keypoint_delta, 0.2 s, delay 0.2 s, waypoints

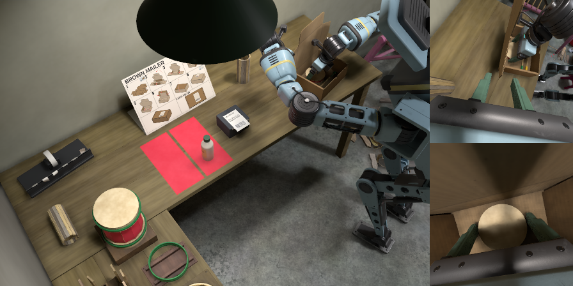R 412 1506 1496, -22 95 21, 67 -1 74, 96. L 255 1317 1394, 40 81 44, 75 -1 -66, 40. Base. Camera 1531, -2 81 59, 100 3 0

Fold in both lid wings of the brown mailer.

R501482500499499499498500500 L500500500 B500500500
